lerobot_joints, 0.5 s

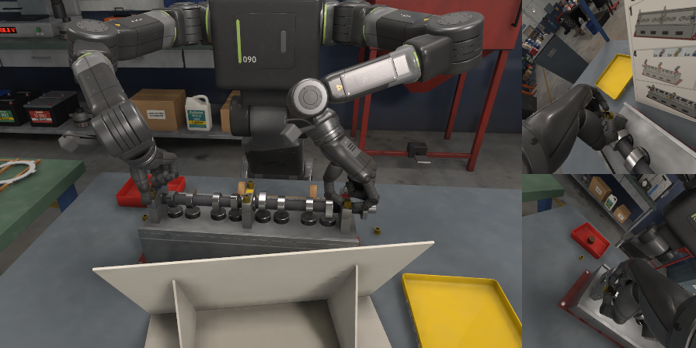R joints 92 22 -107 61 119 -107 -149, 471 -185 159, 0 2 -100, -99 -11 0, 9, tips 18 30 106, 18 65 108, 6 43 74, -10 40 66, -21 39 60. L joints 93 34 -106 105 63 -103 139, 468 206 157, 1 -1 -100, -40 -92 1, 9, tips 18 -30 106, 18 -65 107, 7 -43 74, -10 -40 66, -21 -39 60. Torso joints 344. Base. Camera 1079 128 582, -86 -13 -50, -13 99 -2
{"right_j1.pos": 92.0, "right_j2.pos": 21.6, "right_j3.pos": -107.3, "right_j4.pos": 60.6, "right_j5.pos": 119.1, "right_j6.pos": -107.2, "right_j7.pos": -148.7, "right_grip.pos": 9, "right_thumb_x.pos": 17.5, "right_thumb_y.pos": 30.0, "right_thumb_z.pos": 106.5, "right_index_x.pos": 17.6, "right_index_y.pos": 64.6, "right_index_z.pos": 107.8, "right_middle_x.pos": 6.1, "right_middle_y.pos": 43.1, "right_middle_z.pos": 73.9, "right_ring_x.pos": -9.7, "right_ring_y.pos": 40.4, "right_ring_z.pos": 65.9, "right_little_x.pos": -21.4, "right_little_y.pos": 38.8, "right_little_z.pos": 59.5, "left_j1.pos": 93.0, "left_j2.pos": 33.8, "left_j3.pos": -105.8, "left_j4.pos": 105.3, "left_j5.pos": 63.3, "left_j6.pos": -102.8, "left_j7.pos": 138.7, "left_grip.pos": 10, "left_thumb_x.pos": 17.6, "left_thumb_y.pos": -29.6, "left_thumb_z.pos": 106.2, "left_index_x.pos": 17.8, "left_index_y.pos": -64.6, "left_index_z.pos": 107.5, "left_middle_x.pos": 6.6, "left_middle_y.pos": -43.5, "left_middle_z.pos": 73.7, "left_ring_x.pos": -9.8, "left_ring_y.pos": -39.8, "left_ring_z.pos": 65.9, "left_little_x.pos": -21.4, "left_little_y.pos": -39.2, "left_little_z.pos": 59.6, "t1.pos": 343.7, "forward.pos": 0.0, "left.pos": 0.0, "turn_left.pos": 0.0}

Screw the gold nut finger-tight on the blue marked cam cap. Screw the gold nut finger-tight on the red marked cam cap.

{"right_j1.pos": 94.1, "right_j2.pos": 19.1, "right_j3.pos": -110.3, "right_j4.pos": 66.0, "right_j5.pos": 110.0, "right_j6.pos": -109.7, "right_j7.pos": -165.5, "right_grip.pos": 9, "right_thumb_x.pos": 17.1, "right_thumb_y.pos": 29.4, "right_thumb_z.pos": 106.0, "right_index_x.pos": 17.6, "right_index_y.pos": 64.4, "right_index_z.pos": 107.7, "right_middle_x.pos": 5.7, "right_middle_y.pos": 43.2, "right_middle_z.pos": 73.6, "right_ring_x.pos": -9.8, "right_ring_y.pos": 40.5, "right_ring_z.pos": 65.8, "right_little_x.pos": -21.2, "right_little_y.pos": 38.8, "right_little_z.pos": 59.6, "left_j1.pos": 96.7, "left_j2.pos": 26.8, "left_j3.pos": -110.7, "left_j4.pos": 94.1, "left_j5.pos": 79.6, "left_j6.pos": -105.8, "left_j7.pos": 156.4, "left_grip.pos": 10, "left_thumb_x.pos": 17.6, "left_thumb_y.pos": -28.8, "left_thumb_z.pos": 106.3, "left_index_x.pos": 17.2, "left_index_y.pos": -64.1, "left_index_z.pos": 107.2, "left_middle_x.pos": 6.6, "left_middle_y.pos": -43.5, "left_middle_z.pos": 73.8, "left_ring_x.pos": -9.8, "left_ring_y.pos": -39.8, "left_ring_z.pos": 65.4, "left_little_x.pos": -20.8, "left_little_y.pos": -39.0, "left_little_z.pos": 59.3, "t1.pos": 343.0, "forward.pos": 0.0, "left.pos": -0.1, "turn_left.pos": 0.0}
